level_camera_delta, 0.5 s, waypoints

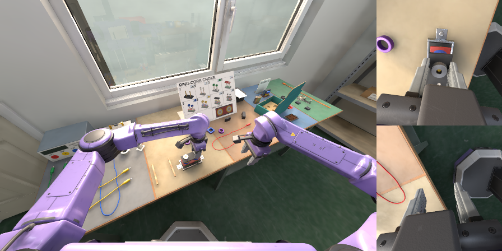R 268 510 283, 0 100 0, 18 0 -98, 51. L 39 559 335, 0 100 1, 33 1 -95, 33. Base. Head 0 47. Camera 1394, 0 73 68, 100 0 0

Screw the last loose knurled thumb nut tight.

R500499500500499499501 L500500500500351499500 B500500501 E501500
